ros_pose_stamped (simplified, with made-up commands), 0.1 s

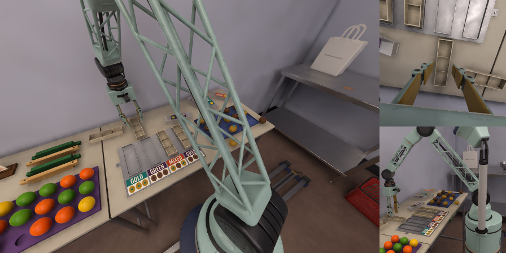R 735 185 938, 0 0 -100, -2 100 0, 66. Base. Head -30 46. Camera 50 170 1493, 60 -35 -72, -50 -87 0
pose: {position: {x: 0.7348, y: 0.1853, z: 0.9380}, orientation: {x: -0.008, y: 1.000, z: -0.002, w: 0.000}}
gripper: {position: 0.0663}
base: {forward: 0.0000, left: 0.0000, turn_left: 0.000}
head: {pan: -0.522, tilt: 0.803}

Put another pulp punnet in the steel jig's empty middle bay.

pose: {position: {x: 0.7348, y: 0.1853, z: 0.9240}, orientation: {x: -0.013, y: 1.000, z: -0.002, w: 0.000}}
